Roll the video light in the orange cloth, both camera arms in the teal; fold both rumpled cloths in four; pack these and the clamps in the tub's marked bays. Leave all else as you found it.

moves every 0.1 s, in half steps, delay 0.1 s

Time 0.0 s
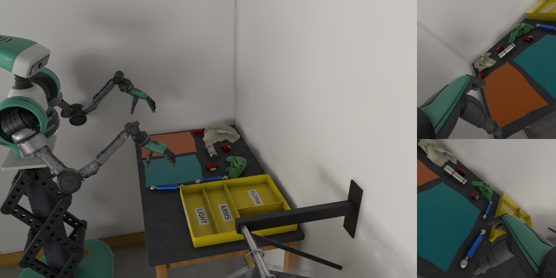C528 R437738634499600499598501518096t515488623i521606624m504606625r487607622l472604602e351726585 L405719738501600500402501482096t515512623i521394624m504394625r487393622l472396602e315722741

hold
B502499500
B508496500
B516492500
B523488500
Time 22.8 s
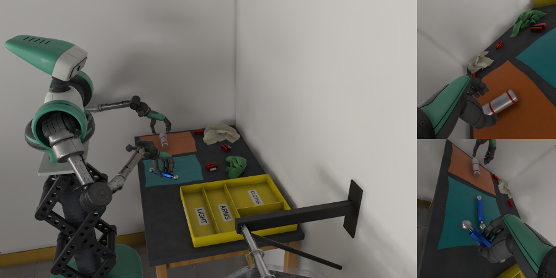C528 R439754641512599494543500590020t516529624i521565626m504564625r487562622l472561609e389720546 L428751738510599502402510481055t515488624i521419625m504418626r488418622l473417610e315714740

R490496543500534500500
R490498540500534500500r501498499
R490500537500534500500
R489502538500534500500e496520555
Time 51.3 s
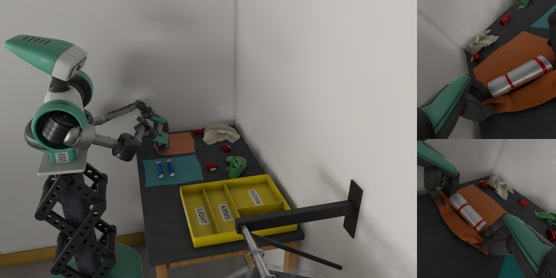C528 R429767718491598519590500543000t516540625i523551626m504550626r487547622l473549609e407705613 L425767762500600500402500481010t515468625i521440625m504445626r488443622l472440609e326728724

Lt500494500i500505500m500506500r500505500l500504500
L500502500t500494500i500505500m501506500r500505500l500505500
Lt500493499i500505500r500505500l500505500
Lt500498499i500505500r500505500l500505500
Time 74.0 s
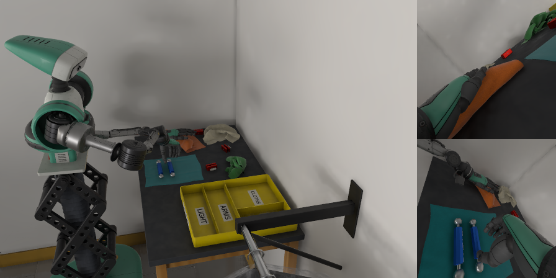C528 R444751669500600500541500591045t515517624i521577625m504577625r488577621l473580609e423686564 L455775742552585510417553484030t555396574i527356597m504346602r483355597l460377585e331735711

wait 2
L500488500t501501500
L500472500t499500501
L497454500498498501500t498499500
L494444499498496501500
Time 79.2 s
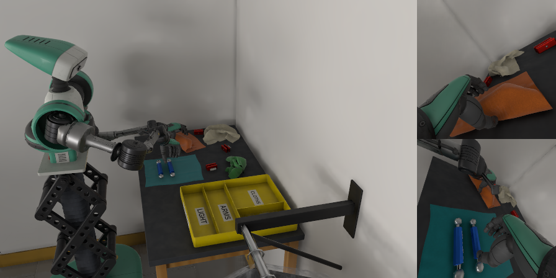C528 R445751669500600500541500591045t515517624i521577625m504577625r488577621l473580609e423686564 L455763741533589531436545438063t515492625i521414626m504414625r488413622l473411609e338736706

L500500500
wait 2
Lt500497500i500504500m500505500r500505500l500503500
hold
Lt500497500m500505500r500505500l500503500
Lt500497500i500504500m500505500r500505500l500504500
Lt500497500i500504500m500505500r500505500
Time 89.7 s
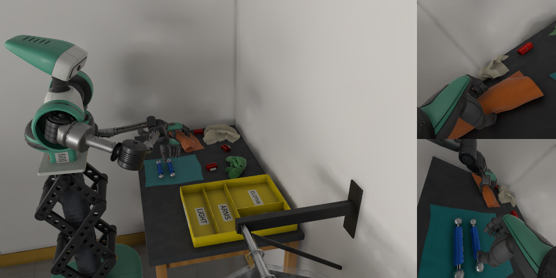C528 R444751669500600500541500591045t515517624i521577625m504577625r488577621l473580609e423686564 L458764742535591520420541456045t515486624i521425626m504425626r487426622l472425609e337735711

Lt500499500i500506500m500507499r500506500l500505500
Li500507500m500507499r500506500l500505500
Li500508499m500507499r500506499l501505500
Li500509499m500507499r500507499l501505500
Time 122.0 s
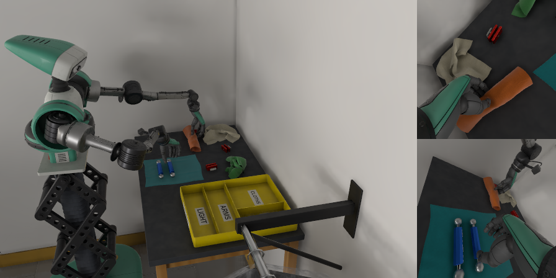C528 R444751669500600500542500591045t515517624i521577625m504577625r488577621l473580609e423686564 L471757746450586493415449488017t514450622i521418625m504419625r487421622l473419609e399683718

L498498501t501499500i500502500m501500500l500501500e497508502
L498488501e492516509
L498476501t501499499i500503500e490520513
L501468502t501498499r500501500e491512512
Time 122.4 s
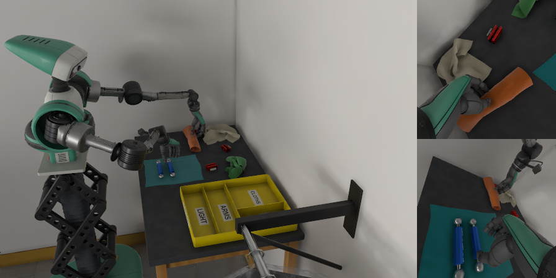C528 R444751669500600500541500591045t515517624i521577625m504577625r488577621l473580609e423686564 L471757746449586493415449488015t515449622i521419626m504419625r487421622l473420609e398685719

L500474500t501497499i500503500m499501500
L500486500t501496499
Lt499506503i500505500m500505500r500505500l500504500
Li500505500
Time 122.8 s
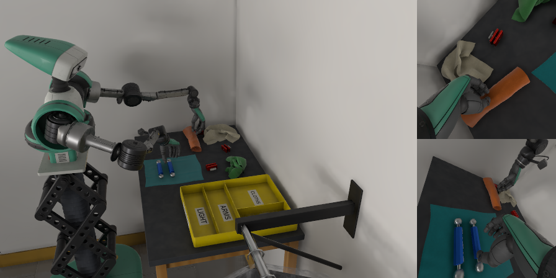C528 R444751669500600500541500591045t515517624i521577625m504577625r488577621l473580609e423686564 L471752746449586493415449488011t516447621i521422626m504419625r487422622l473420609e397687721

Lt499510503i500506500m500505500r500505500l500504500
Rt500502500r500499500l500498500 Lt500510501i500510500m500510500r500509500l499510500
R496498491500504500500t500503500r500498500l500497500 L496494498500500497500t500523500i500502500m500506500r500503500l499504500
R492496479500510500500t500508499i500497500m500499500 L488488494501500492500t500524500i500496500m500499500r500496500l500497500
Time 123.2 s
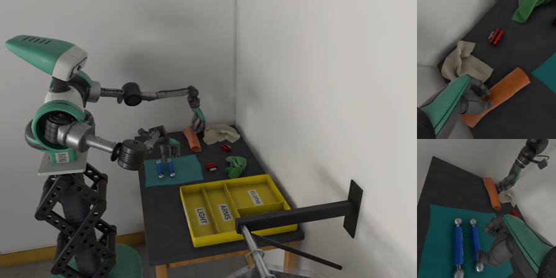C528 R445751669500600500541500591044t515517624i521577625m504577625r488577621l473579609e423686564 L471752746449586493415449488013t515456624i521430626m504427625r487429622l473426610e397687721

R488496467500516500500t500501500m500498500l500499500 L476482488502500486500
R482496456500522500500t500504499i500498500m500499500 L466476481504500482500t500509500
R478494447500528500500t500497500m500499500 L457472472503502478500
R476494445500532500500 L451474464504502475500
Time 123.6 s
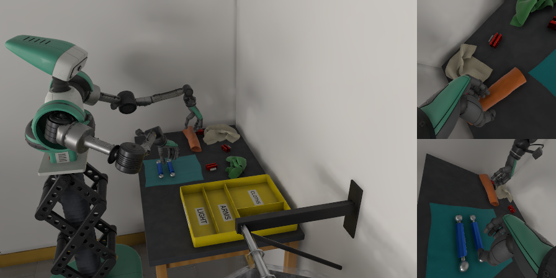C528 R443751664500600500549500587038t515522624i521575625m504575625r488575621l473577609e421687558 L469749744455589494412455488037t515479624i521427626m504426625r487426622l473424610e386702727

R477498450500532500500 L447480460504502475500
R476500458500530500500 L444488455502502479500
R476500465498526501500 L443496450501504482500
R478500471498520501500e490502483 L441502444501506484500
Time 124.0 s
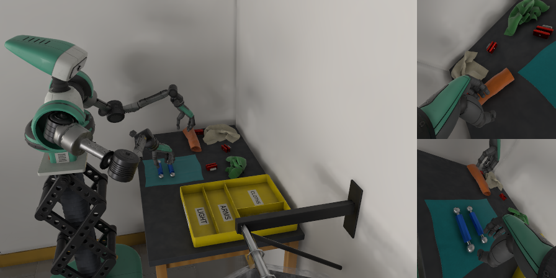C528 R438750653500600501568499573040t515520624i521575625m504575625r488575621l473577609e417689550 L458745735473596497404473489039t515481625i521426626m504426625r487425622l473424610e367716731

R480504473498518501500e492500486 L440506437501506484500
R481506474500518500500 L438508431501506484500
R479508476500518500500 L435512426501506484500
R480508480498516501500 L435512426500506487500
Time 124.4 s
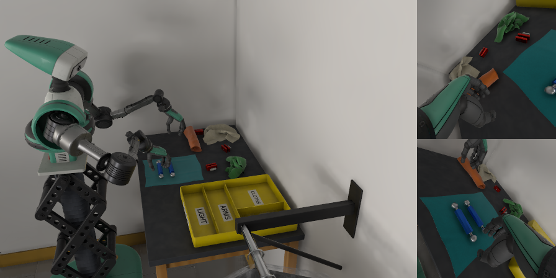C528 R433750647500600500578500562040t515520624i521575625m504575625r488575621l473577609e415690546 L446746723485599499401485492039t515481625i521426626m504426625r487425622l473424610e351723730

R481510482498516501500 L435514426500506487500
R482512486500518500500 L437516430500506487500
R480514490500518500500 L437520432500508487500
R480516493500516500500 L437526440500506490500
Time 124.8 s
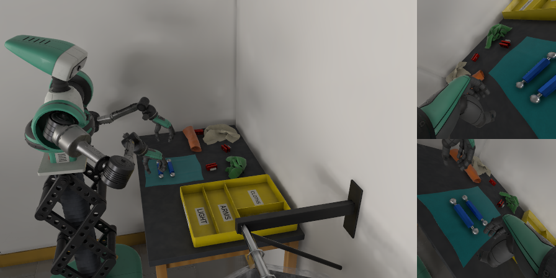C528 R429752643500600500585500552040t515520624i521575625m504575625r488575621l473577609e413692545 L433748708496600500400496496039t515481625i521426626m504426625r487425622l473424610e334728727

R481520494500514500500 L439534446499506496500
R484526495500512500500 L446540451500504500500
R485528496498510501500 L452544459501504502500
R488526497498508501500 L460540467
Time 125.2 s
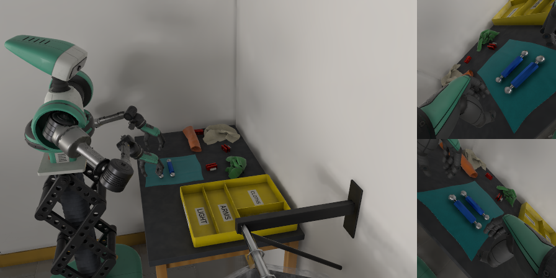C528 R426757642500600501590500543040t515520624i521575625m504575625r488575621l473577609e411696546 L421754697500600500400500500039t515481625i521426626m504426625r487425622l473424610e319728723

R492520499500506500500 L469532476500502500500
R494512499 L484518485
L494508495
R500500500
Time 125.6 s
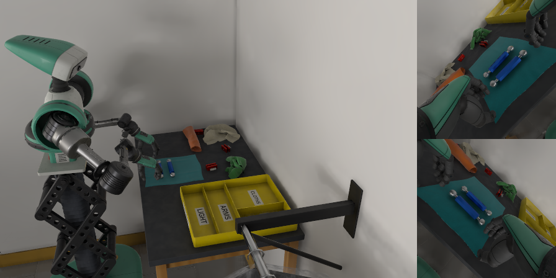C528 R424761642500600500592500539040t515520624i521575625m504575625r488575621l473577609e410699547 L414761691501600500400501502039t515481625i521426626m504426625r487425622l473424610e311727721

hold
hold
hold
R503512500500502500500 L502510499498502501500
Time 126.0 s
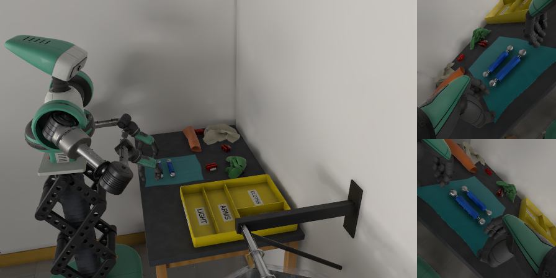C528 R424761642500600500592500539040t515520624i521575625m504575625r488575621l473577609e410699547 L414761691500600500400500502039t515481625i521426626m504426625r487425622l473424610e311727721

R507524502498502501500e504504509 L504522499
R507532502e503504510 L506530501
R510528503 L506528501
R504518502 L503516500
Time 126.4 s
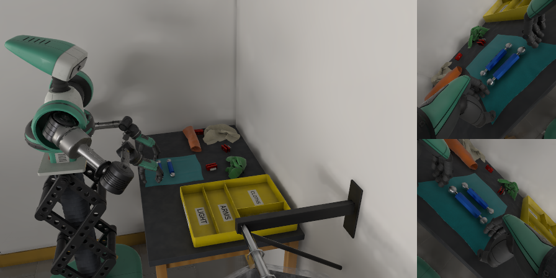C528 R425766642499600500592501538040t515520624i521575625m504575625r488575621l473577609e411700548 L415765691500600499400500503039t515481625i521426626m504426625r487425622l473424610e312727721

hold
L500500500
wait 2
R502500499 L500500500
R500502500 L500502500
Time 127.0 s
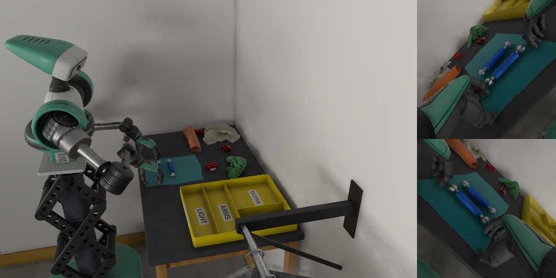C528 R425767642499600500592501538040t515520624i521575625m504575625r488575621l473577609e410701549 L416767691500600499400500503039t515481625i521426626m504426625r487425622l473424610e312727720

R500506500 L500506500
R500506500 L500506500
R499508498r500498500l500498500 L498506501
Rt500505500i500498500r500495500l500495500 Li501499500
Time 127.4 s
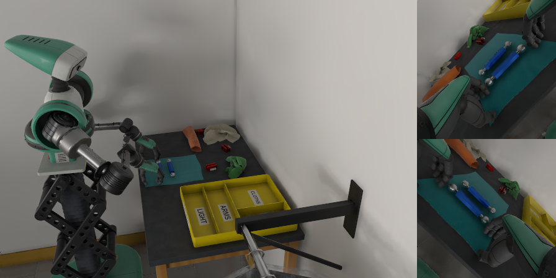C528 R426768642500600500592500538040t515520624i521574625m504575625r488575621l473577609e410701549 L416767691500600499400500503039t515481625i521427626m504426625r487425622l473424610e312727720

Rt501509499i500496500m500499500
Rt501511498i500495499m500498500
Rt500507499i500496500m500497500r500498500l500498500 Li500499500
R499506498t500501500r500497500l500498500 Lm500499500
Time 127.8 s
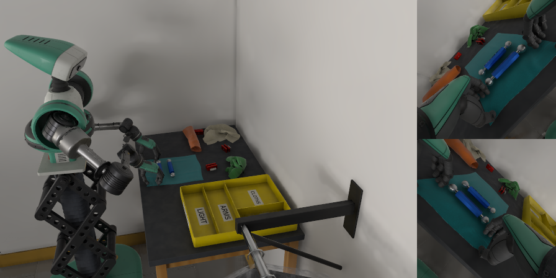C528 R426768642500600500592500538028t516529623i521571624m504573624r488570621l473572609e410701549 L416767691500600499400500502039t515481624i521426625m504426625r487425622l473424610e311727720

Rt499498501m500499501l500498500
Rt500497501m500499501r500497500l500498500
Rt500497501l500498500 L500506500
Rl500498500 Li500499500
Rt500501500i500498500m500499500r500499500 Lt500496500i500502500m500502501r500504500l500502500
Rt500507499i500495500m500497500l500499500 Lt500495500i500504500m500504500r500505500l500504500
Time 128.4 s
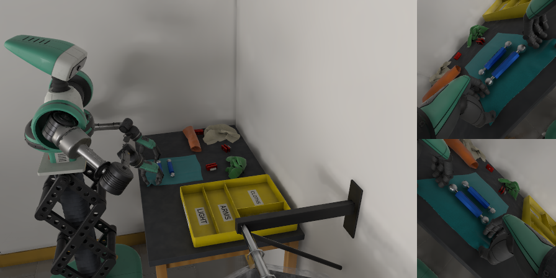C528 R426768642500600500592500538029t515527624i521570625m504571625r488566621l472569609e410701549 L416767691500600499400500502040t515481624i521426625m504426625r487425622l473424610e312727720

R499506498t501513497i500492499m500496500r500499500 Lt500495500m500505500r500505500
R499506498500500500500t501513496i500491498m500495499r500499500l500498500 L500506500t500495500i500505500m500505500r500505500l500504500
Rt501510497i500492498m500495499r500497500l500497500 L500504500t500495500i500504500m500505500r500505500l500504500
Ri500494499r500497500l500497500 Lt500495500i500505500m500505500r500505500l500505500
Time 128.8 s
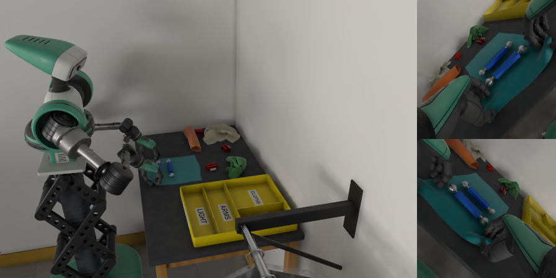C528 R426768642500600500592500538015t516536622i521565625m504567624r488565621l472568609e410701549 L416767691500600499400500503032t515477625i521429625m504430625r487430622l473427610e312727720

R500504500m500498500r500497500 Lt500495500i500505500m500505500r500505500l500505500
R502506499t500503500i500497500m500498501r500497500l500498500 L501506502t501495500i500505500m500505500r500505500l500505500
Ri500497500l500497500 Lt501495500i500505500m500505500r500505500l500505500
Rt500503499i500497499m500498500r500498500 Lt500495500i500505500m500505500r500505500l500506500
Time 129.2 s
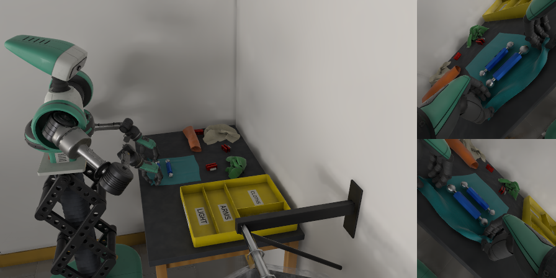C528 R426768642501600501592499539002t517543620i521559623m504562623r488562621l472564609e410701549 L416767691500600499400500503020t515471625i521435625m504436625r487438622l473434610e312727720

R500506500t500504499i500496499m500498500r500497500l500497500 L501504502501500502500t500495500i500506500m500505500r500505500l500506500
Rm500498500 Lt500495500i500506500m500505500r500506500l500506500
L501506502t500495500i500506500m500505500r500506500l500506500
Rt500505498i500496499m500498500l501499500 Lt500495500i500507500m500505500r500506500l500506500
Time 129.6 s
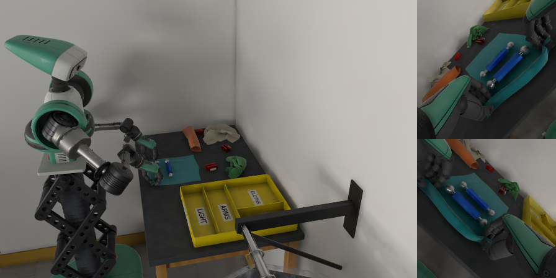C528 R426768642501600501592499539001t517543621i521558624m504560623r488558621l472561609e410701549 L416767691500600500400500503009t515465625i521440626m504442625r487444622l473441610e312727720

R502506499r500499500 Lt500494500i500507500m500505500r500506500l500506500
Rl500499500 Lt500494500i500508499m500505500r500505500l500506499
Rt500506498m500498500 L498506501t500493500i499509498m500506500
Ri500496499l500499500 Lt500493499m500506499
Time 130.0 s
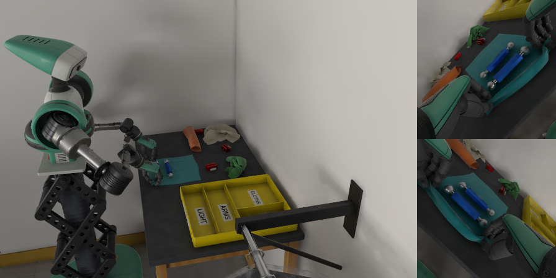C528 R426768643501600501592499539000t517543621i521557624m504560623r488557621l473560609e410701549 L416767691500600500400500503000t515461625i522445627m504447626r487451622l473448610e312728720

Lt501491497i499508497m500503498
Ri500495499m500498500r500499500 Lt502482494i499511496m500507497
Lt503475491i498514494m501508496
Rt500507498
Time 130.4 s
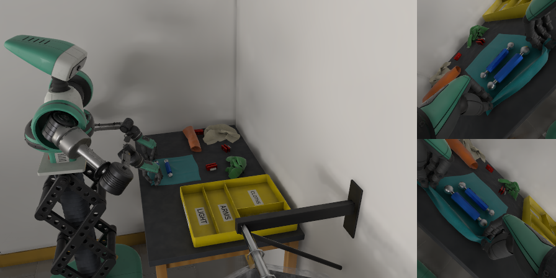C528 R426768643501600501592499539000t517543621i521557624m504559624r488557621l473559609e410701549 L416767691500600500400500503000t514461626i522449626m504450626r487453622l473451609e313728720

Rm500498500l500499500
Ri500495498r500499500 L501506502
R499506498t500511496i499493498m500496499l500499500 Lt503473490i500517493m500509496
R499504498t500512495i499492497 L501504502t504472489
Rl500499500 L500502500
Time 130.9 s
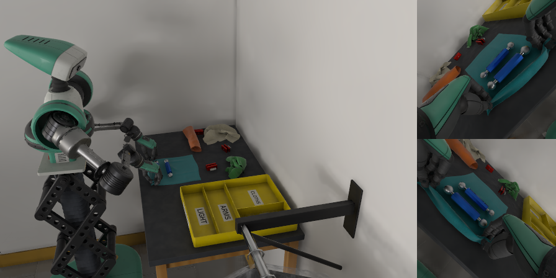C528 R426768643501600501592499539000t517543621i521558624m504559624r488555621l472558609e410701549 L416767691500600500400500503000t514460626i520448626m504450626r487453622l473451609e313728720

R502502499i500491497m500496499r500499500
L500502500
Rt501512495
Ri500490497l500499500
